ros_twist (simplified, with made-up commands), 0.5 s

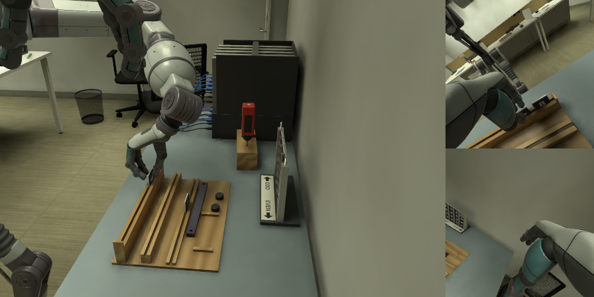R 605 -339 1339, 0 0 -100, 100 0 0, 119, tips 21 -14 152, 30 130 154, 6 130 155. L 515 158 875, 0 0 -100, 100 -2 0, 13, tips 21 -41 153, 30 -75 155, 6 -75 154. Base. Camera 808 -720 1433, -7 88 -47, 100 8 0

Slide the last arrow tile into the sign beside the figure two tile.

right_twist: {linear: {x: 0.000, y: 0.000, z: 0.000}, angular: {x: 0.00, y: 0.00, z: 0.00}}
right_gripper: {position: 0.119}
right_thumb: {thumb_x: 0.000, thumb_y: 0.000, thumb_z: 0.000}
right_index: {index_x: 0.000, index_y: 0.000, index_z: 0.000}
right_middle: {middle_x: 0.000, middle_y: 0.000, middle_z: 0.000}
left_twist: {linear: {x: 0.001, y: 0.000, z: -0.003}, angular: {x: 0.00, y: 0.00, z: 0.00}}
left_gripper: {position: 0.000}
left_thumb: {thumb_x: 0.000, thumb_y: -0.012, thumb_z: 0.000}
left_index: {index_x: 0.000, index_y: 0.018, index_z: 0.000}
left_middle: {middle_x: 0.000, middle_y: 0.016, middle_z: 0.000}
cmd_vel: {linear: {x: 0.000, y: 0.000}, angular: {z: 0.000}}
